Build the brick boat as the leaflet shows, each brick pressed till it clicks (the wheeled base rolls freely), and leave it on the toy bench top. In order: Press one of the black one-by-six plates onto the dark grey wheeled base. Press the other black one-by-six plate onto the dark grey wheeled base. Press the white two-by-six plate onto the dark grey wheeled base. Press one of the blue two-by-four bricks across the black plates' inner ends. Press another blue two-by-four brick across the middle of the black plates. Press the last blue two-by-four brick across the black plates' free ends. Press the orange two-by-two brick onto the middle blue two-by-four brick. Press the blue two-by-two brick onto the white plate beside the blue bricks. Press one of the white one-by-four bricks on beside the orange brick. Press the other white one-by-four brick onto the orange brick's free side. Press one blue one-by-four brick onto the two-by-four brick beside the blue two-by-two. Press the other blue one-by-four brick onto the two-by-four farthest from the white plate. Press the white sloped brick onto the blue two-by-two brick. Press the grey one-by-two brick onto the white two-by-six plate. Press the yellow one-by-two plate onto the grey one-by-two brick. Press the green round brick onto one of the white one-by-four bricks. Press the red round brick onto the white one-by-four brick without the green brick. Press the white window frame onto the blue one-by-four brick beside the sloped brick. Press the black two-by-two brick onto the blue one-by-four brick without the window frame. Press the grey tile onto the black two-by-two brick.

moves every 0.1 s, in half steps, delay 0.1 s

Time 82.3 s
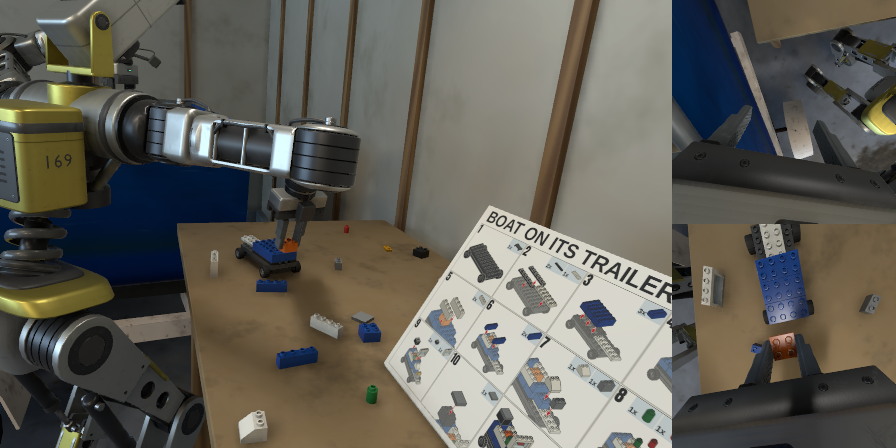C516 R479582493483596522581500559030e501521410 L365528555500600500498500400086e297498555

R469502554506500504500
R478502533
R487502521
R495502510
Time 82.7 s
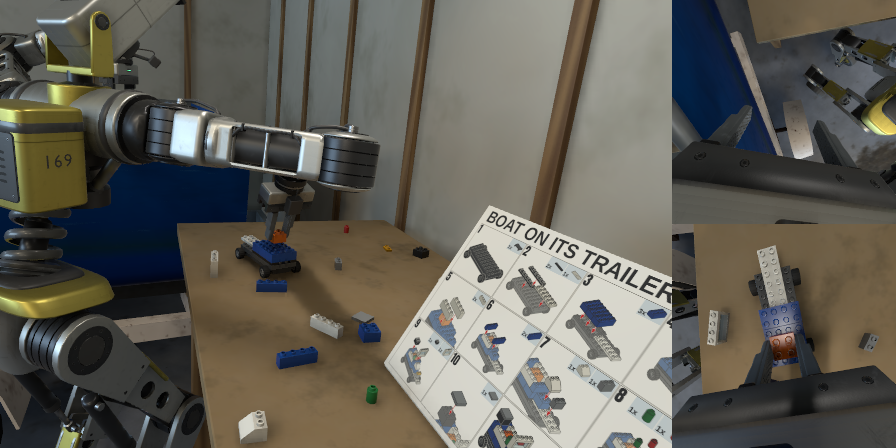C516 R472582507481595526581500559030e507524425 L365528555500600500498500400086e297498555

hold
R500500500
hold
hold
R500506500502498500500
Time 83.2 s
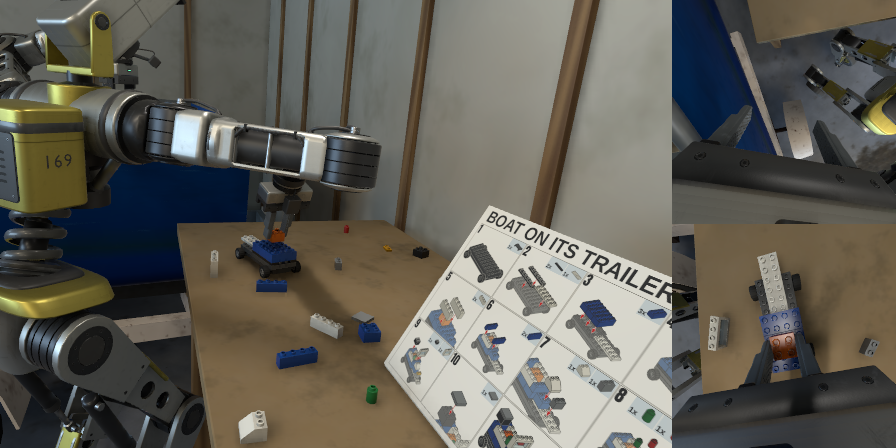C516 R471582508481595526581500559030e508524427 L365528555500600500498500400086e297498555

R500512500
R500512500
R500508500
R500506500
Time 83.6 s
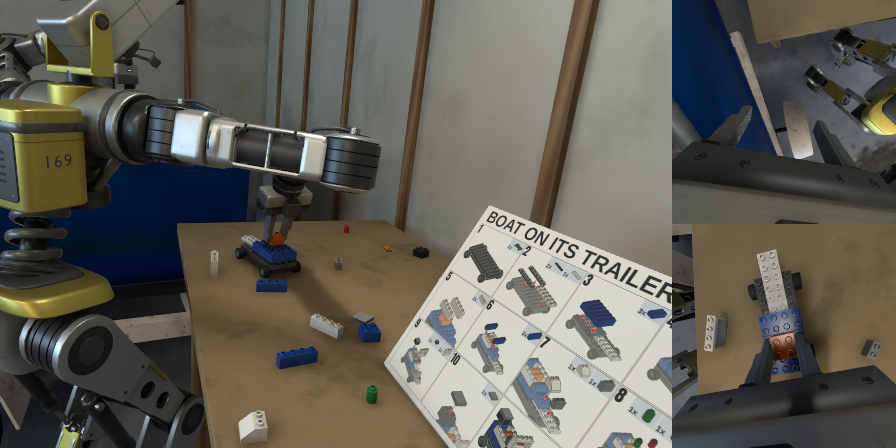C516 R471584508481595526580500559030e508525427 L365528555500600500498500400086e297498555

hold
hold
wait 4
R500504500
R500510500
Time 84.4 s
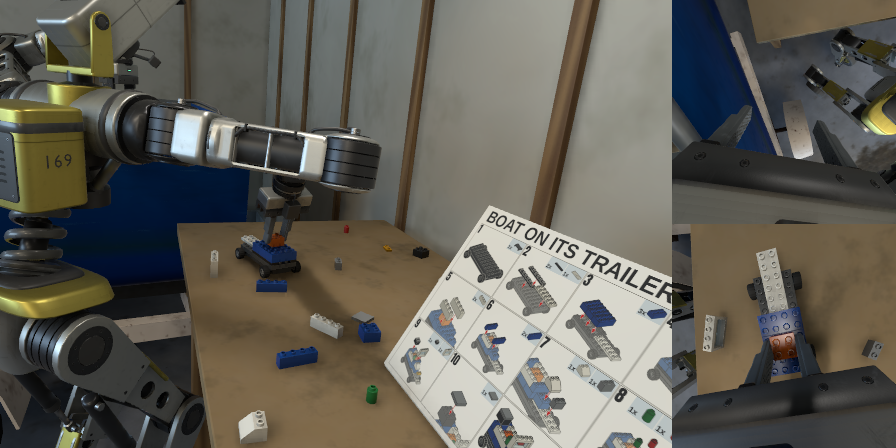C516 R471585508481595526580500559030e508525427 L365528555500600500498500400086e297498555

R500514500
R502518498
R502522496
R502524496
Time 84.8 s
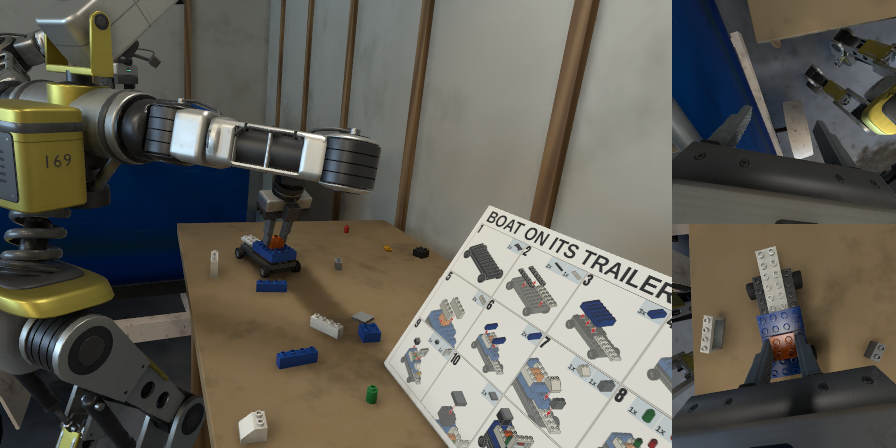C516 R471586508481594527580499559031e508525427 L365528554500600500498500400086e297498555

R502524496
hold
hold
hold
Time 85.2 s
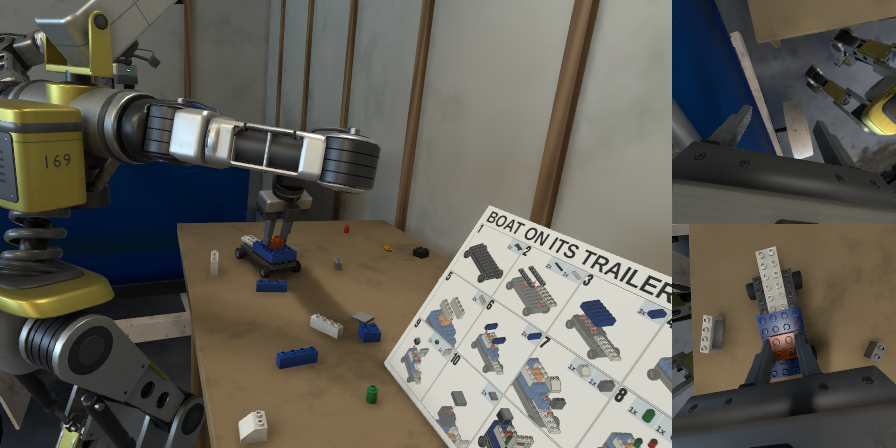C516 R471587508481594527580499559031e508525427 L365528554500600500498500400086e297498555

hold
R500514498
R500504498498500500513
hold
R498504500
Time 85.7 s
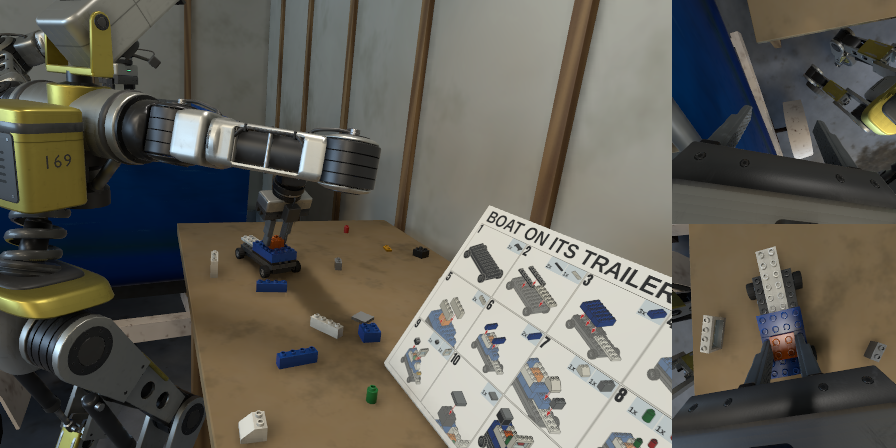C516 R471586508480594527580499559039e508525426 L365528555500600500498500400086e297498555

hold
hold
hold
hold
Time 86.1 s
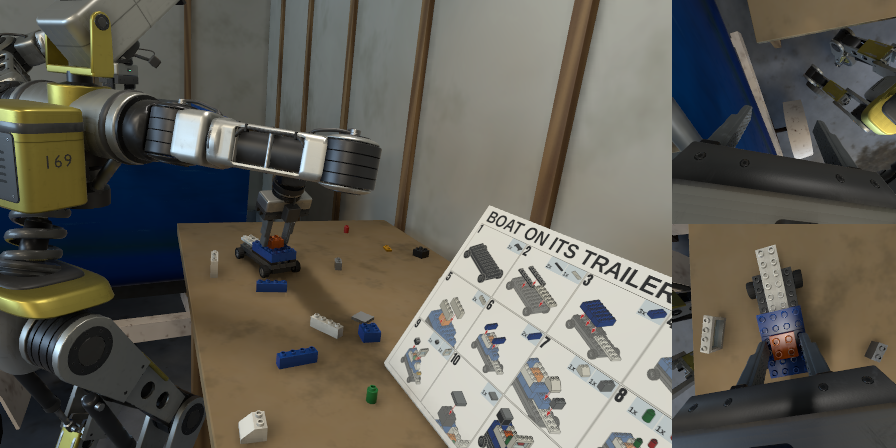C516 R471587508480594527580500559043e508525427 L365528555500600500498500400086e297498555

hold
R504474496498502500500
R511454485498504498500
R539468452496508496500
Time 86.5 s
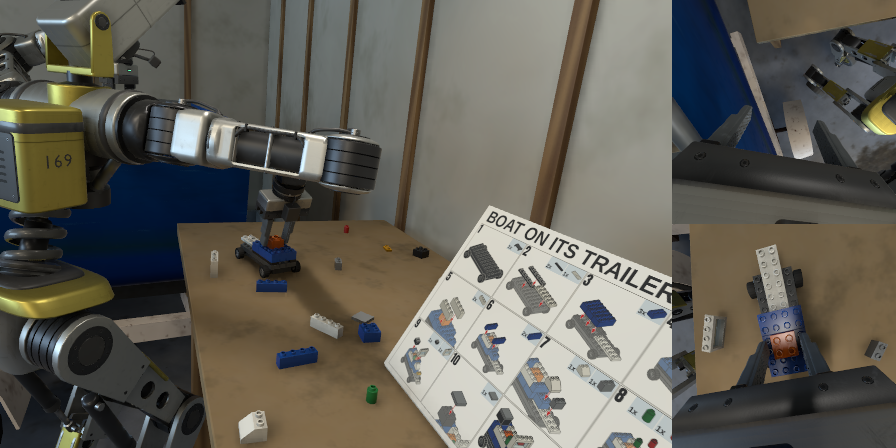C516 R471585508481595526581500559044e508525427 L365528555500600500498500400086e297498555

R565494414490512495500
R578508397488516493500
R580514395487516491500e442486401
R580516395488516493500e437490411
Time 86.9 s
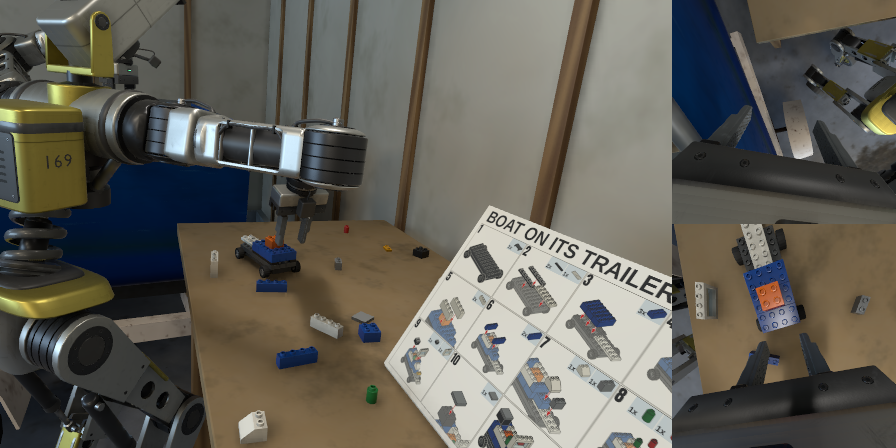C516 R486582489488597521586500550044e496520403 L365528555500600500498500400086e297498555

R580516395488516493500e438488425
R578518393486516493500e443486441
R578518395486516495500e451486457
R578518395486516495500e458486466
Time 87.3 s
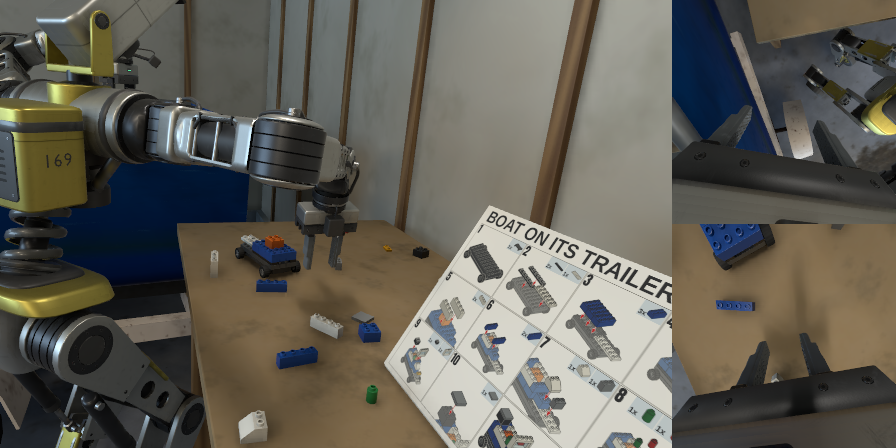C516 R501585468494599514591500541044e486518392 L365528555500600500498500400086e297497555

R576520397486516495500e466488474
R569520408488514495500e477492483
R560518422490512497511e487496491
R541514446492510496500
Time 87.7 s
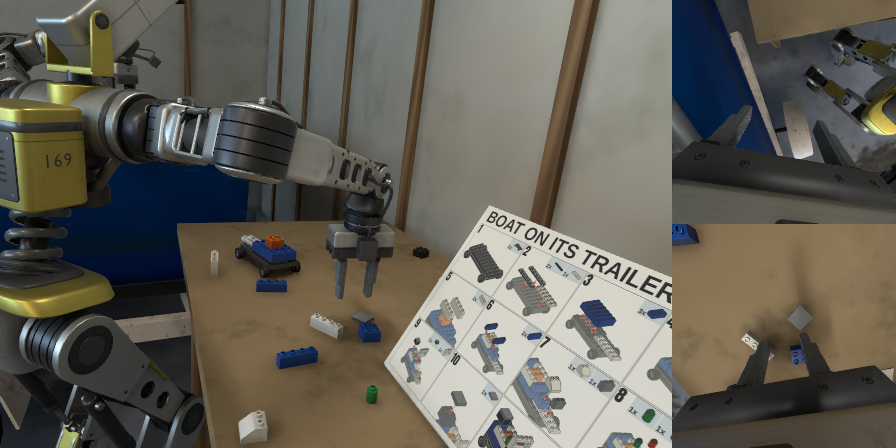C516 R517589446498600505595500530044e478515386 L365528555500600500498500400086e297497555

R524510467494506498500
R513506483496502498500
R506506494
hold
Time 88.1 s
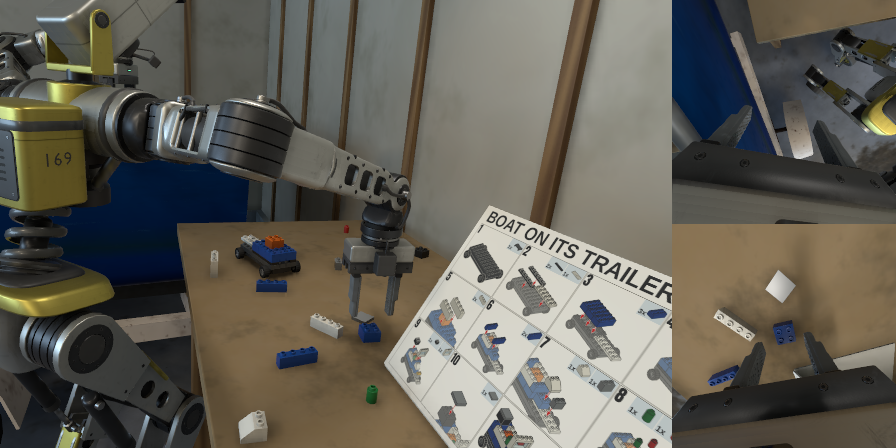C516 R523591437500600500597500525055e478515386 L365528555500600500498500400086e297497555

hold
hold
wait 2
R500514502
R500528504
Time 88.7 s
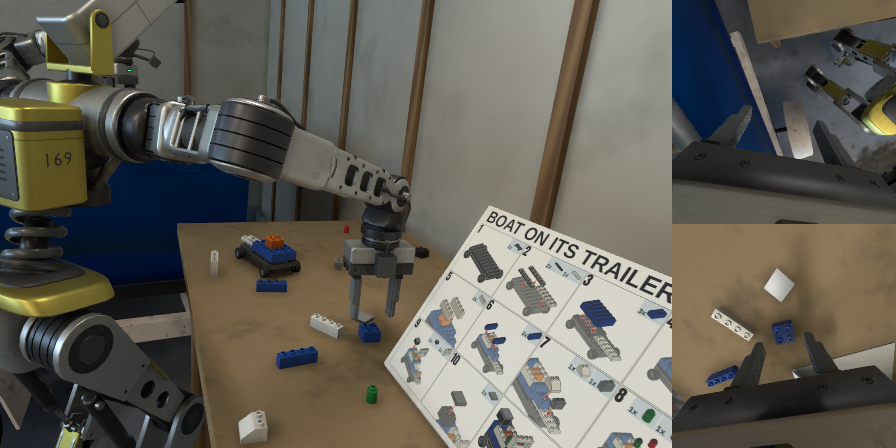C516 R524592437500600500597500525055e478515386 L365528555500600500498500400086e297497555

R500534502
R500532502
R500524502
R500514500
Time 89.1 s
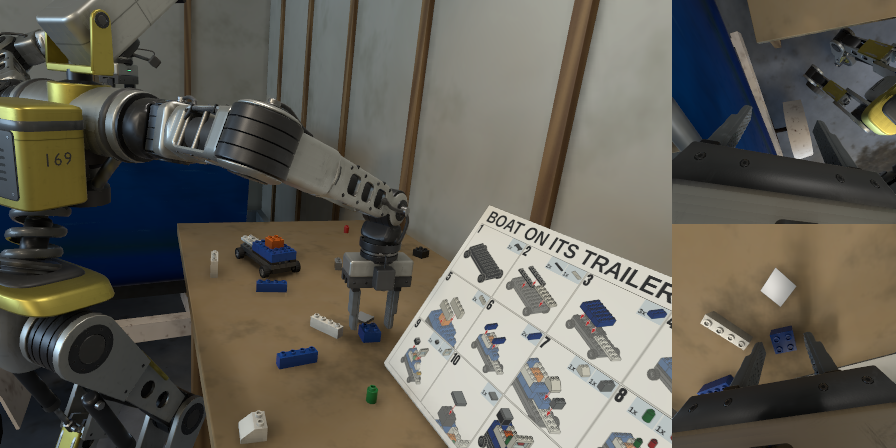C516 R524599438500600500597500525055e480515388 L365528555500600500498500400086e297497555

R500506498
hold
hold
R500500500500500500460
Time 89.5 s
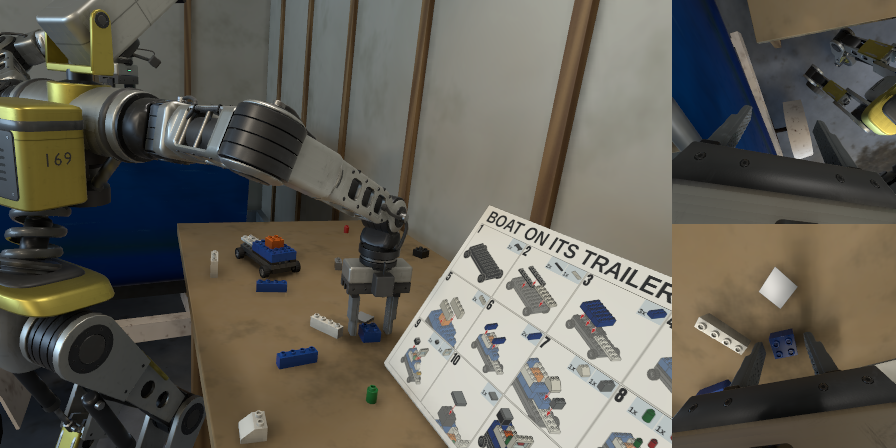C516 R524601437500600500597500525055e481515388 L365528555500600500498500400086e297497555

R500500500500500500460
R500500500500500500460
R500500500500500500490
R500500500500500500490
R500500500500500500490
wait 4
R493482510
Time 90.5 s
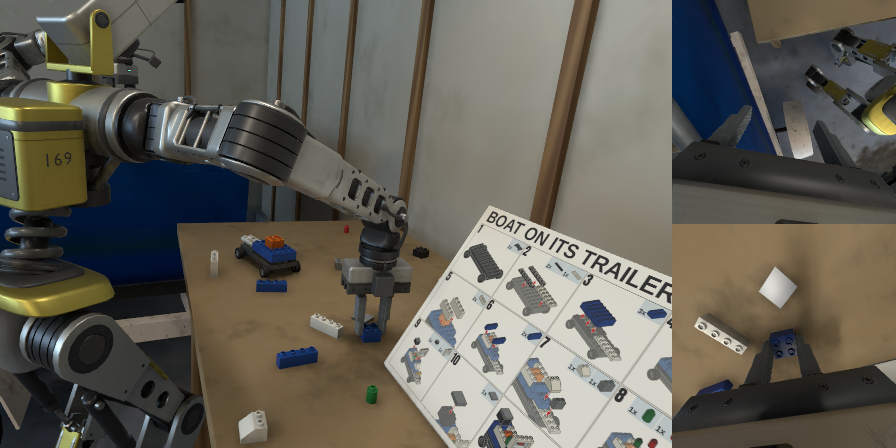C516 R524601437500600500597500525030e481515388 L365528555500600500498500400086e297497555

R480462527500498500500
R461454550500494500500e500498500
R446454573500490500500e513504509
R437458586500488500500e525508519
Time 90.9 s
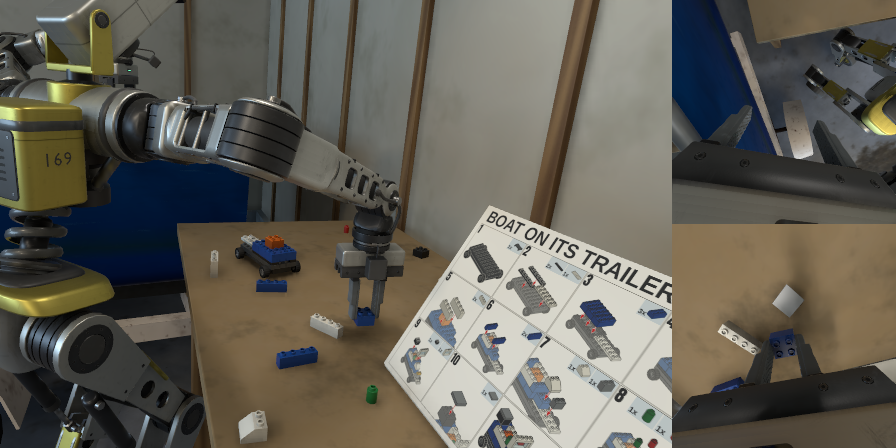C516 R519594443500600500596500527030e480515388 L365528555500600500498500400086e297497555

R433462590500488502500e538510530
R431466592500488502500e549514543
R429468592500488502500
R429472592500488500500
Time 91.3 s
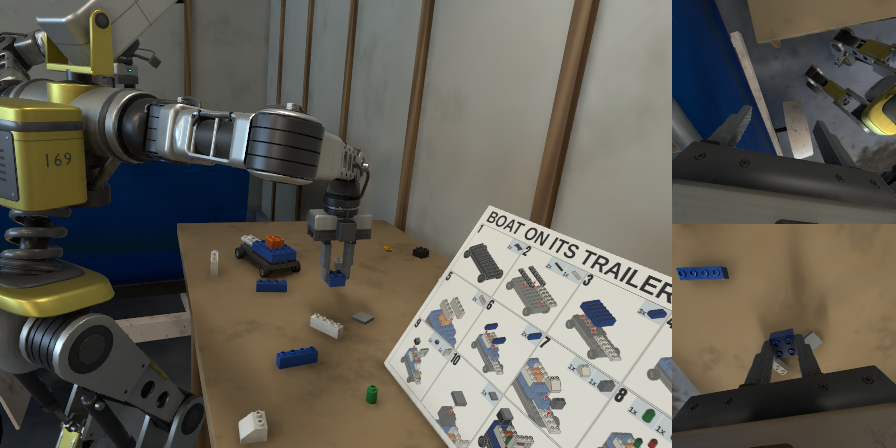C516 R505585463500600500593500536030e488517394 L365528555500600500498500400086e297497555

R431474594500488500500
R429478594500488502500
R429480594502488502500
R429482594502488500500
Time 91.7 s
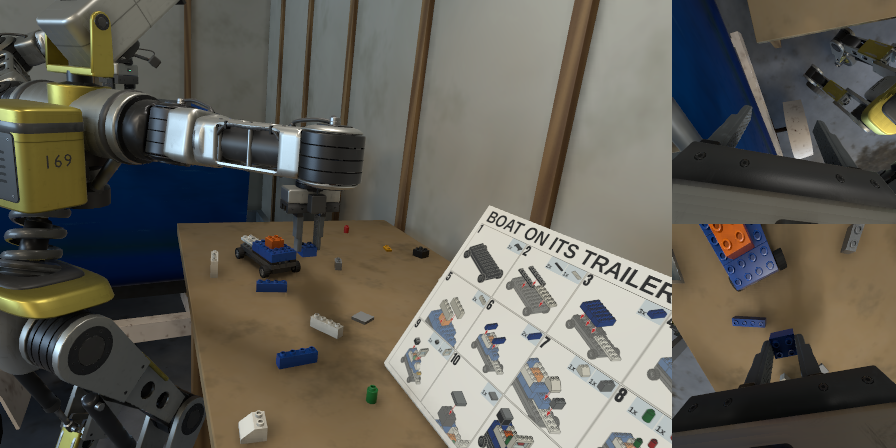C516 R489579484500600499590500544030e503521413 L365528555500600500498500400086e297498555

R429486594500488500500e536510636
R427494596500486500500
R429500594500486500500
R437512582500490502500
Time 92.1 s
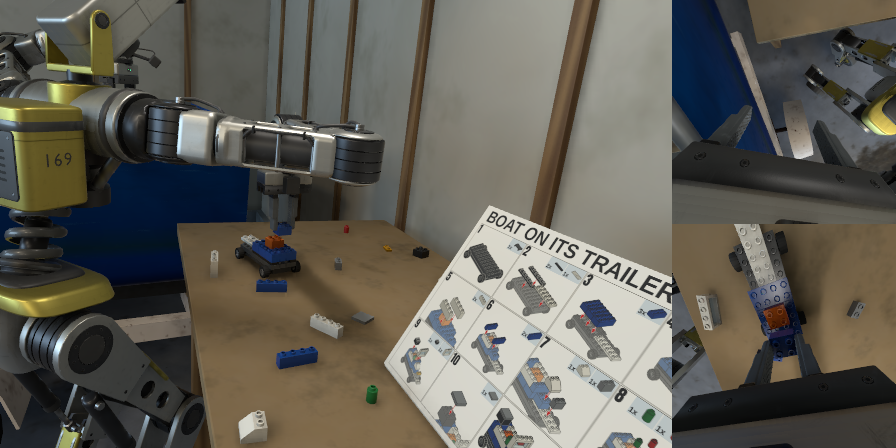C516 R472576508501600499584500554030e510525451 L365528555500600500498500400086e297497555

R448522569502492502500
R467526546502494500500
R483526523502496500500
R492520508
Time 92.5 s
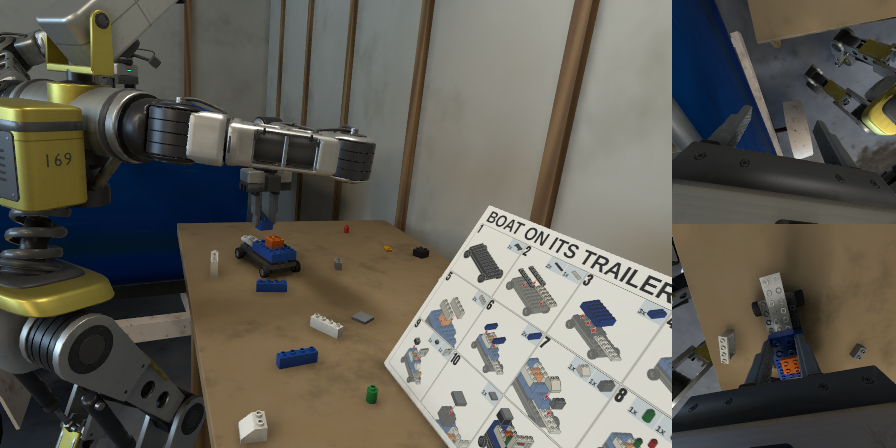C516 R462581521500600500581500558030e508529466 L365528555500600500498500400086e297497555

R498514502
hold
hold
hold
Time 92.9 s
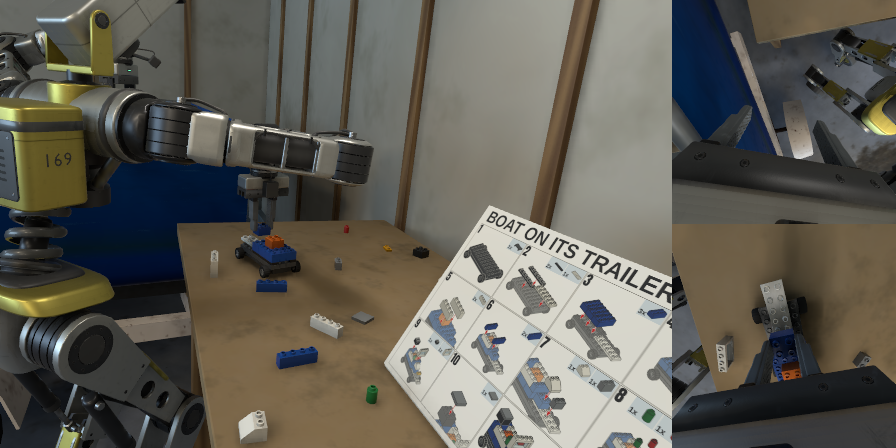C516 R462583521500600500581500559030e508530466 L365528555500600500498500400086e297497555

hold
hold
R498510502500498500500
R498518502
R498522500
